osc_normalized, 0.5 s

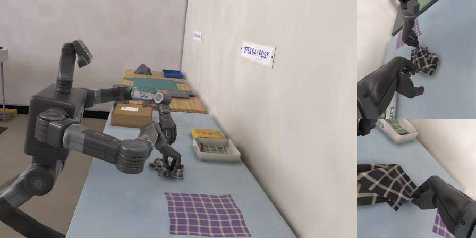R 518 -36 39, 0 0 -100, 99 16 0, 0, tips 13 41 124, 22 51 126, 5 48 125, -13 47 122, -27 49 110. L 494 183 97, 0 0 -100, -27 96 0, 44, tips 15 -17 125, 21 -76 125, 4 -76 125, -13 -77 122, -27 -79 109. Base. Camera 358 -1380 674, 12 95 -28, 99 -10 10

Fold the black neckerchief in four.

[0.118, 0.003, 0.139, 0.010, 0.002, 0.470, 1.00, -0.002, 0.002, 0.006, 0.000, 0.000, 0.000, -0.002, -0.007, -0.004, 0.000, 0.000, 0.000, 0.000, 0.000, 0.000, 0.000, 0.000, 0.000, 0.000, 0.000, 0.000, 0.08, 0.000, 0.000, 0.000, 0.000, 0.000, 0.000, 0.000, 0.000, 0.000, 0.000, 0.000, 0.000, 0.000, 0.000, 0.000, 0.000, 0.000, 0.000]
